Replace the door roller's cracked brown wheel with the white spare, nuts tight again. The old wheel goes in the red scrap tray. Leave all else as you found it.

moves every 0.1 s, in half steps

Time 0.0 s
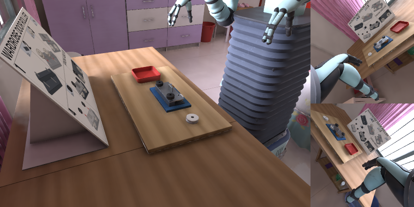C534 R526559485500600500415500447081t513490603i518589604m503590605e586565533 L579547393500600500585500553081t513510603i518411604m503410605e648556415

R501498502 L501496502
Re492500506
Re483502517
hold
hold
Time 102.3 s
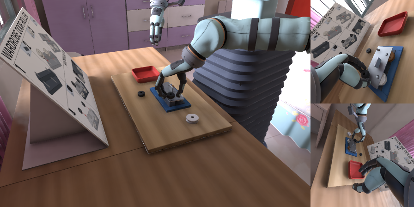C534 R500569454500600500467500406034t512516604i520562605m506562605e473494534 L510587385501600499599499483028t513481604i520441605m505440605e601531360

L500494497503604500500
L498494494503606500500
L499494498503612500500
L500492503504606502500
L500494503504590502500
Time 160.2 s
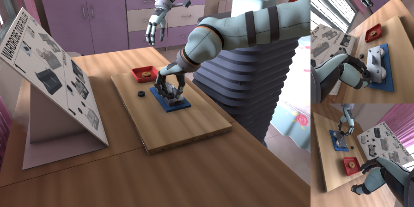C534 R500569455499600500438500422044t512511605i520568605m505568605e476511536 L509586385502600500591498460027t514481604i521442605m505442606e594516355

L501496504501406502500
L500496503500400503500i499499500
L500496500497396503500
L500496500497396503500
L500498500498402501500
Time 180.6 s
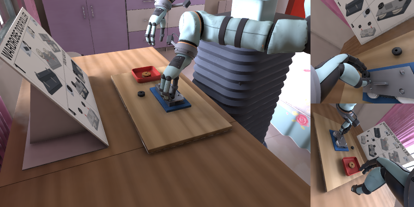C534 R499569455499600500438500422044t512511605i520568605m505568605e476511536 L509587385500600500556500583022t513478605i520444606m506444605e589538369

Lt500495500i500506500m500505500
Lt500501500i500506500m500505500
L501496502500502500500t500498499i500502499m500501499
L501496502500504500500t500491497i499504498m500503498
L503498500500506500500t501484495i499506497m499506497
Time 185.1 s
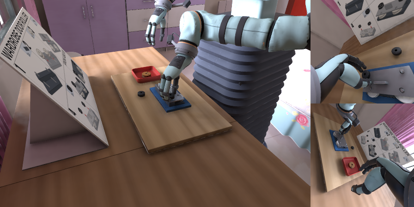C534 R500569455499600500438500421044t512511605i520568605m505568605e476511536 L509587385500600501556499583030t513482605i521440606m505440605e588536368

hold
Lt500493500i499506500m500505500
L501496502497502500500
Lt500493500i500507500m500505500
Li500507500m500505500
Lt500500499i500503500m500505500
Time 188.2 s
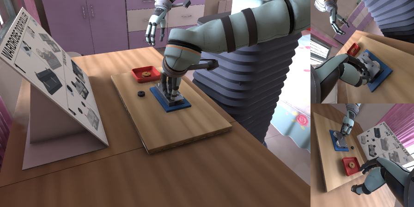C534 R500569454499600500438500422044t512511605i520568605m505568605e476511536 L509587385500600500532500405016t514475605i520447605m505446605e581517360

L500494500500450500500
L502496499498424501500t500501500i500498500m500498500
L502496499497406500500t500501500i500498500m500497500e530450473
L503496500500412500500t500504500i500496500m500495500
L505496503503428503500t500505500i499494500m500495500
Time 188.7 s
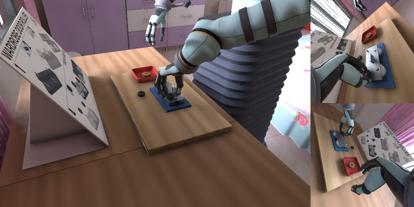C534 R500569454499600500438500422044t512511605i520568605m505568605e476511536 L509587385502600499585498448023t514478605i521443606m505442605e588507354

L505496506501434502500t499504500m500497500e523518497
L504498507500422500500i499498500e545580507
L502498499498404501500e535598521
L501496494498394501500
L500496497498392501500
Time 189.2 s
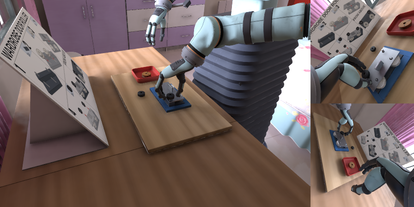C534 R500569454499600500438500422044t512511605i520568605m505568605e476511536 L509587385502600502597498525030t513482605i520439606m505439605e595522357

L500498500496402501500
L501498502496416501500
L503498500497436500500
L504500502497460500500
L504500502497480497500
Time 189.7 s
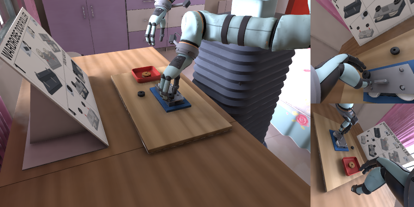C534 R499569455499600500438500421044t512511605i520568605m505568605e476511536 L509587385499600501559500581030t513482605i520439606m505439605e589535367

L503498500499492498500
hold
hold
L503498500499502498500t500494500i500506500m500504500
Lt500493500i500507500m500505500
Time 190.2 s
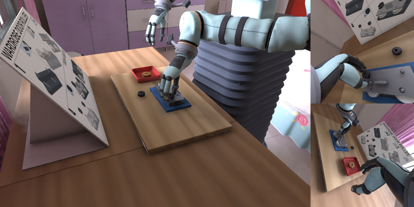C534 R499569455499600500438500422044t512511605i520568605m505568605e476511536 L509587385500600500556500583028t513481605i520440606m505440605e588536368

L503498500i500507500m500505500
Lt500495500i500507500m500505500
Lt500500499i500502499m500505500
L503498500499502498500m500505500
Lt500497499i500505499m500500499
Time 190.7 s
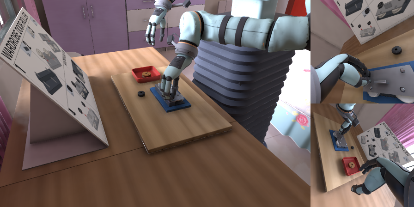C534 R499569455499600500438500422044t512511605i520568605m505568605e476511536 L509587385501600500557500582019t513478605i520446606m505447606e588536368

L501496502498506501500t501487497i499508498m500503498e499490493
L501496502500524503500t501481495i498511497m500506497
L501498502500544500500t501481495i498511497
L500498500502566499500
L502498499502586499500
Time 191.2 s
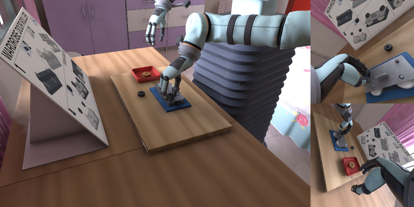C534 R500569455499600500438500421044t512511605i520568605m505568605e476511536 L509587385501600499580500560015t512475605i520447606m505448605e592530362

L503498500500596500500t503481493i498513496m500507497e527438460
L501498502501590502500t503479492i498514495m499508496
L500496500501556502500t503477491i497516494m499510496
hold
Lt502483494i498512496m500505498
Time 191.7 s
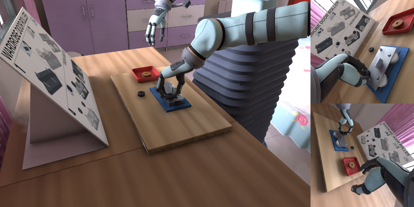C534 R500569454499600500438500422044t512511605i520568605m505568605e476511536 L509587385500600499600500503014t513475605i520447606m505449604e596519355

hold
Lt501483494
Lt501482494i498513496
L503498503t501479493i498514495m500506497
Lt502477492i497515495m500507497
Lt502476491m500508497
hold
Lt502477491i498516494
hold
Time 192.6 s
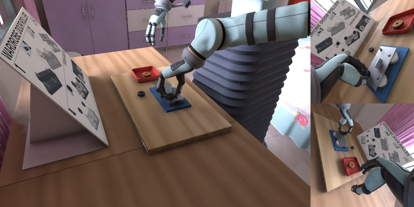C534 R500569454499600500438500421044t512511605i520568605m505568605e476511536 L509587385500600499600500504014t513475605i520447606m505449605e596519355

L501498504500514500500
L501498504502536499500
L501498502500538500500
L501498502500520500500
Lt502479492i497514495m500507497
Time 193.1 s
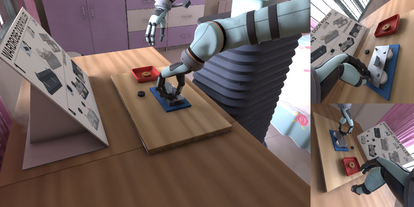C534 R500569454499600500438500422044t512511605i520568605m505568605e476511536 L509587385500600499598500482014t513475605i521447606m505449605e594514354

Lt502476491i497515495
hold
L503498503500512500500
L502498506500536500500
L501498504500538500500
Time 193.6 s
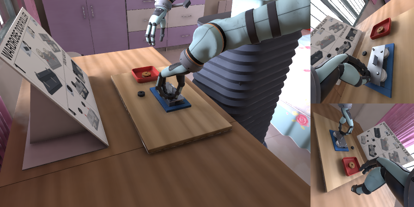C534 R499569454499600500438500422044t512511605i520568605m505568605e476511536 L509587385500600499594500467014t514475605i521447606m505449605e592510354

L500498503500520500500
hold
hold
L503498503500500500500t499477491i497516494
hold
hold
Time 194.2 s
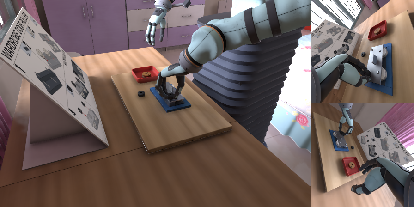C534 R499569454499600500438500422044t512511605i520568605m505568605e476511536 L509587385500600500593500462014t514475605i520446606m505449604e591508354

L504498505500524500500
L503498503500544500500
L501498504500532500500
hold
hold
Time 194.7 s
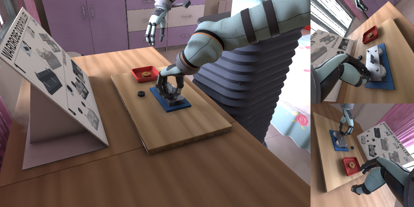C534 R500569454499600500438500421044t512511605i520568605m505568605e476511536 L509587385500600500583500444014t515475605i520446606m505450604e589508354

hold
L503496503
hold
Lt498477491
hold
Lt498480493i498514495m500505498
L503498503500500500500t499491497i500506498m500502499
L503498503500498500500t500501500i500499500m500499500
L503496503499480498500t500501500i500499500m500499500
L504496505499456498500t500501500i500498500m500498500
L505496506500438500500t500502500i500498500m500498500e524528498
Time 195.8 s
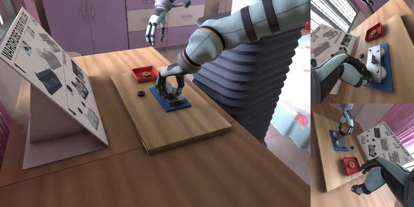C534 R499569454499600500438500422044t512511605i520568605m505568605e476511536 L509587385501600499591499458019t515477605i520444606m505447605e588505354

L504494505500424500500t500504500i500495500m500496500e541568506
L502494499498416501500t499506500i500494500m500493500
L500494497500416503500t499504500i500496499m501493500
L499496498498416504500t499502500i500499499
L500496500497416503500m500499500
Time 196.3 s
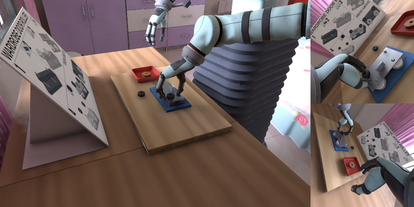C534 R500569455499600500438500422044t512511605i520568605m505568605e476511536 L509587385501600501595499531031t514482605i520439605m506438605e594522357

L500496500498416501500t499500500e468548534
L500498500498420501500
L500498500496438501500m500501500
L501496502496458501500
L503496500498478501500
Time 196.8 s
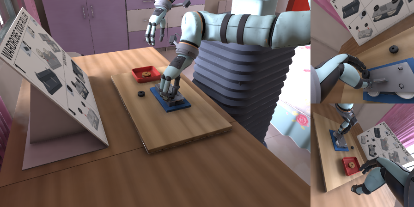C534 R499569455499600500438500421044t512511605i520568605m505568605e476511536 L509587385501600500559499581031t513483605i520439605m505439605e587533366

hold
L502496499498498501500
hold
Lt500497500i500501500m500501500
L500498500t500494500i500505500m500505500
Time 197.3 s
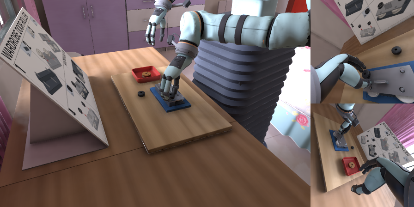C534 R499569455499600500438500422044t512511605i520568605m505568605e476511536 L509587385500600500556500583029t513481605i520440605m505440605e587533367

L499498498t500494500
Lt500494500i500505500m500505500
L502496499500502500500t500500499i500505500m500505500
Li500505500m500505500
Li500500499m500505500
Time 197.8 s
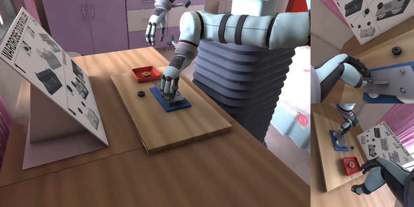C534 R499569455499600500438500422044t512511605i520568605m505568605e476511536 L509587385500600500557500582019t513479604i520446606m505448605e587533366

L501498502498502501500t500497500i500502500m500501500
L501496502498504501500t501488497i499505498m500503498
L504496502500510500500t501484496i499507498m500504497
L501496502500516500500t501488497i499506498m500504498
L501496502500522500500t500487497i499507498m500505498
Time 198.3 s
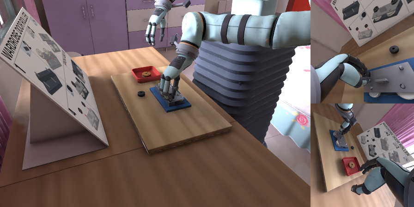C534 R499569455499600500438500421044t512511605i520568605m505568605e476511536 L509587385500600499565501576017t514476604i520446605m505448605e588532365

L503496500500528500500t500485496i499509498m500506498
L501496502501522502500m500507497
Lt499483494i498510497
L501496502t499481493i498511496m500508496
Lt499479492i498512495m500509496
hold
Lt498480492i498512496
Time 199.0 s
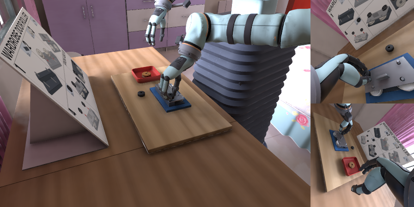C534 R500569454499600500438500421044t512511605i520568605m505568605e476511536 L509587385499600500573501568016t516476604i521447605m506449605e590530363

Lt499487496i499507498m500505498
Lt500498500i500501500m500501500
Lt500501500i500499500m500499500
Lt500501500i500499500m500498500
Lt499501500i500498500m500498500
L501496502t499502500i500498500m500498500
Lt499507500i499493500m500492500
Lt498506500m500490500
Lt498504500m500494500
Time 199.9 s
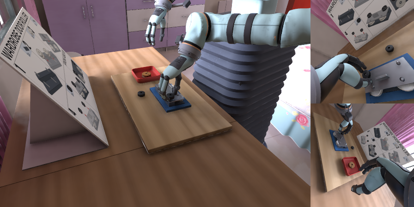C534 R499569455499600500438500422044t512511605i520568605m505568605e476511536 L509587385499600500573501568030t515483605i520440605m505440605e590530363

hold
Lt499500500
hold
hold
L502496499
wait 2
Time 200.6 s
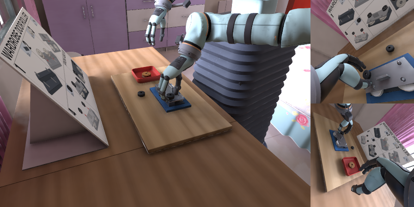C534 R499569455499600500438500422044t512511605i520568605m505568605e476511536 L509587385499600500573501568033t513484605i520438605m505438605e590530363

Rt500502500i500498500m500498500 L501496502500498500500
Rt500505500i500495500m500495500
L501488502e493490495
R500498497i500499500m500499500 L503476500
R498498481t501508499i500497500m500497500 L504464499
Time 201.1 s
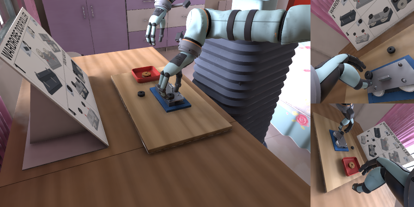C534 R499569454499600500438500422035t512516605i520564605m505564605e476511535 L509584385499600500573501569033t513484605i520438605m505438605e590528362

R494500464t500501500i500499500m500499500 L506452495
R487504436t501506499i499496499m500496499 L514454486
R482506414t500497500i499500500m501500500 L524462473499502498500
R480508403i500501500 L539474456500510500500
R479508398500502500500 L553482441502514499500
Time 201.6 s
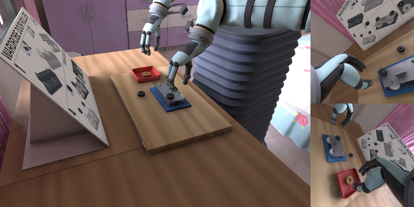C534 R494572433500600501438501422032t513517604i520562605m506562605e476514519 L516574377500600500576500565033t513484605i520438605m505438605e597521356

R479508396e513504412 L564484430500518500500
R479506398 L569484423500522500500
R480506403 L570482422500522500500
R481510410 L569482426500522500500
R482516427 L559484433500522500500
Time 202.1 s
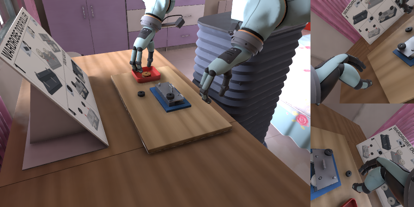C534 R489575406500600502437502422033t513516604i520562605m506562605e481516496 L534570356499600500588501548033t513484605i520438605m505438605e622506350

R485522447 L550488444500520497500
R492534468 L537490460500518497500
R496542485 L524492475500514500500
R499538496 L511494488500508500500
R501528502
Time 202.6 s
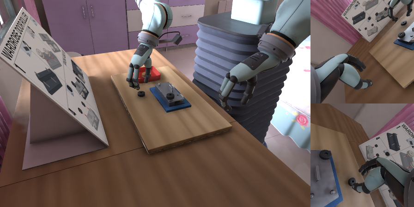C534 R487585399500600501437501422033t513516604i520562605m506562605e487521488 L541569347500600500593500537033t513484605i520438605m505438605e631496351

R501516504
R500504503 L501496504
hold
hold
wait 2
R498496504
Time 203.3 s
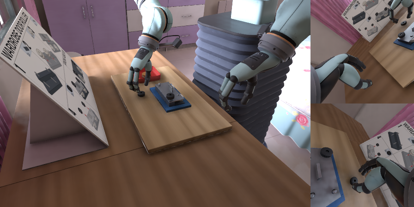C534 R487587399500600501437500422033t513516604i520562605m506562605e488522488 L541569347500600500593500537033t513484605i520438605m505438605e631496351

L499498506e493496498
hold
hold
hold
R502506506
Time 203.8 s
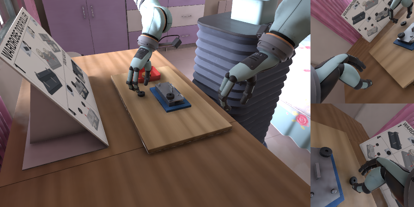C534 R486587399500600501437500422033t513516604i520562605m506562605e488522488 L541569347500600500593500537033t513484605i520438605m505438605e631496351

R501516507497500500500e504504499
R501520504 L500496503
R501518504
R503516503
R501510502
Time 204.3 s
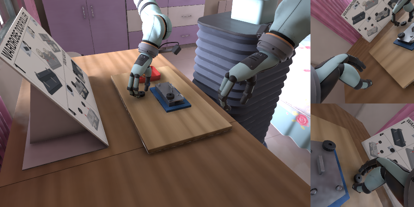C534 R487593400500600500437500422033t513516604i520562605m506562605e489524488 L541569347501600500593500537033t513484605i520438605m505438605e631496351

R501504502
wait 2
Rt500502500i500498500m500497500
Rt500504500i500496500m500495500
Rt500504500i500496500
Rt500504500i500496500m500495500
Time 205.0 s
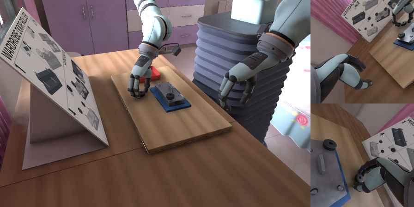C534 R487593400500600500437500422027t513519604i520559605m506558605e490525488 L541569347500600500593500537033t513484605i520438605m505438605e631495351

Rt500503500i500496500m500495500
Rt500503500i500496500m500495500
Rt500503500i500496500m500495500
Rt500499500i500496500m499500500
Ri500496500
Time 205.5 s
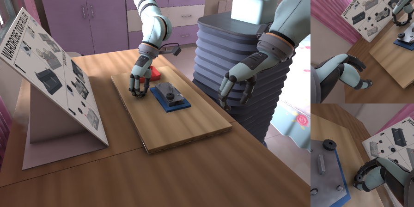C534 R487593400500600500437500422020t513521604i520554605m506553606e490525488 L541569347500600500593500537033t513484605i520438605m505438605e631495351

Ri500496500
Ri500495500
Rt500505499i500499499m500497499
Rt501510498i499499499m500496498
Rm500496499
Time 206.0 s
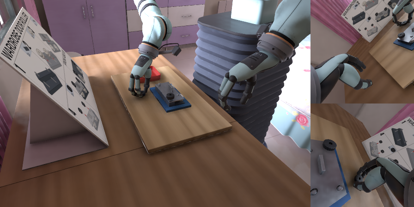C534 R487593400500600500437500422018t513522604i520551605m505553605e490525488 L541569347500600500593500537033t513484605i520438605m505438605e631496351

R501496504i499497499
R501486504t500509498i499495498m500495498
R500474503t501510498i499494498m500494498
R501462502500494500500
R501454502500486500500
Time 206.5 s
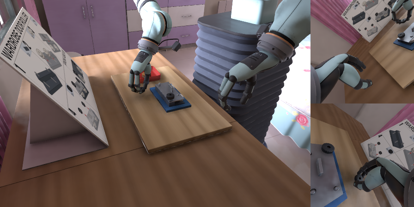C534 R487589400500600499439500421017t513523604i520551605m505552605e488523489 L541569347500600500593500537033t513484605i520438605m505438605e631495351

R504454505500470500500
R507456505500454500500
R514464507500442500500t500512497
R523472509502432499500t500514496i499494498m500494497
R533482515502428499500t501515496i499493498m500493497
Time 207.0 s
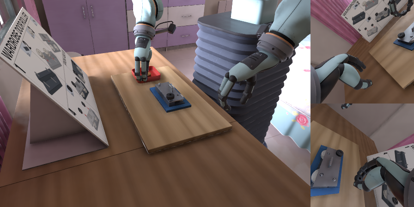C534 R490579401499600500480500402016t513523604i520551605m505552605e482513493 L541569347500600500593500537033t513484605i520438605m505438605e631495351

R540488517499428498500
R545494517499430498500
R542498517500432497500
R531504513500440497500
R522510511499450498500
